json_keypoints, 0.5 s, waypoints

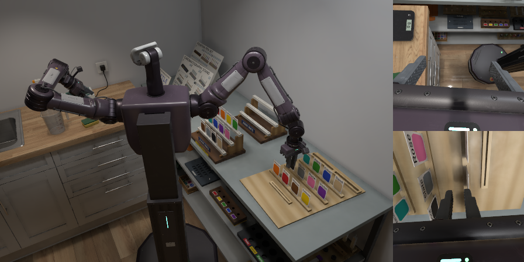R -46 -611 134, 0 0 -100, -38 93 0, 19. L 333 380 360, 22 -60 -77, -94 -35 0, 110. Base. Camera -1214 -172 1162, 82 0 -57, -3 -100 -5
{"right": {"points": [-46.0, -610.4, 254.3, -38.3, -628.8, 134.4, -53.1, -592.8, 134.2]}, "left": {"points": [306.5, 451.2, 452.4, 271.8, 357.0, 359.9, 393.8, 402.0, 359.8]}, "base": [0.0, 0.0, 0.000]}

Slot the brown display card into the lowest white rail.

{"right": {"points": [-114.0, -614.7, 244.4, -106.5, -633.1, 124.5, -121.2, -597.0, 124.4]}, "left": {"points": [305.5, 450.9, 452.7, 271.0, 356.8, 360.0, 393.0, 401.8, 360.1]}, "base": [0.1, 0.0, 0.000]}
